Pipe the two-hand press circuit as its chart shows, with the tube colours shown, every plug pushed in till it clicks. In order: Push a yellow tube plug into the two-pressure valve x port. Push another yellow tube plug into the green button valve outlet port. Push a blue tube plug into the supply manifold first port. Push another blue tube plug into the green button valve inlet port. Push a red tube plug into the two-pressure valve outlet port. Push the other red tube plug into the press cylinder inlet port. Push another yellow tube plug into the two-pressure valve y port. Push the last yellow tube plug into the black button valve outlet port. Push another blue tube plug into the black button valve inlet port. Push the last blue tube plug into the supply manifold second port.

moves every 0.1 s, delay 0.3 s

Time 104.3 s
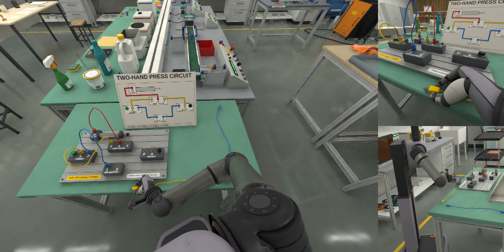C552 R439667291428570497496500600008t512520605i514545606m505536562r492534556e539626299

R499496502500499501500t501515496i502488496m500500497
R499488504500497501500t501516496m500500497r500500498e505495504
R497479510501492502500t501517496i502487495r500500498e510487510
R496475516502485503500t502516495i503484493m500500498r500500498
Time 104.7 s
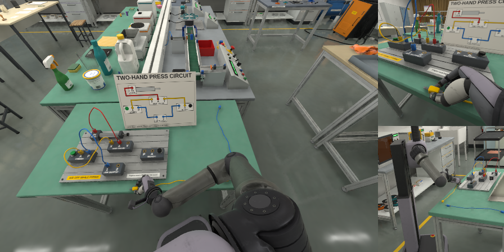C552 R439667291429570497496500600006t513522604i514544605m505536560r492534553e539626299

R494475520503481504500t502510498i502488496m500500497r500500498
R494477522503479504500i502489496r500500498
R494480521504478501500m500500498r500501498
R494482521506479497500t502512497m500501498r500501498
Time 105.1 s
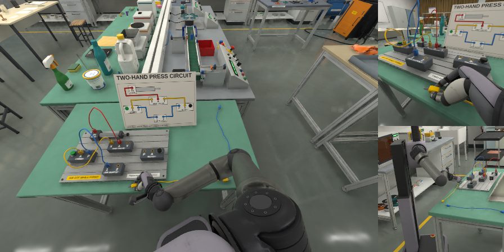C552 R438661295427568490485499599005t512523604i514544606m505536557r492534551e543619304

R494484519507480494500i501492497r500501498
R494486519508481492500t502514496i501493497
R493488517509482491500m500501499r500501499
R493489516511483490500t502515496e488464516
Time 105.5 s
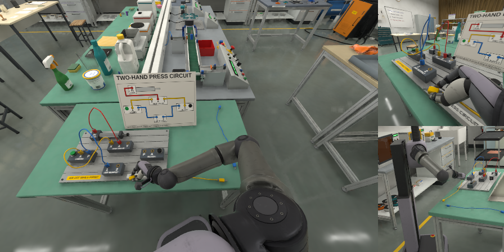C552 R436654302432569475460493591006t512521605i514542605m505537554r492535548e546607311

R493490515512483490500
R494490515513484489500
R494491514513485489500
R493491513514485489500i501494498
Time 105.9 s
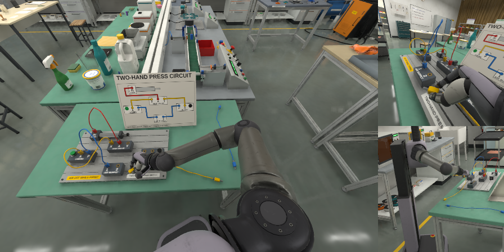C552 R435651308446579471441489580007t513521605i514542605m505538553r491536547e542595316

R494492512514486490500
R494493511515487490500
R494494511515487490500t501513496i501492497
R494494511516487490500
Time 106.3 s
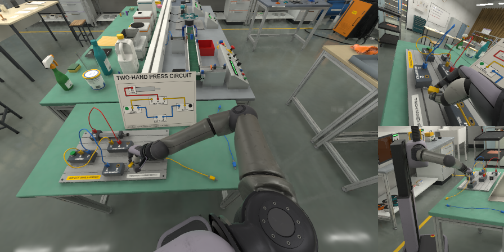C552 R433648313461589475425486565007t513521605i514542605m505538552r491536547e534581320

R494494511517487491500
R494495510517488491500e478475496
R494495510517488491500
R493495510518488492500
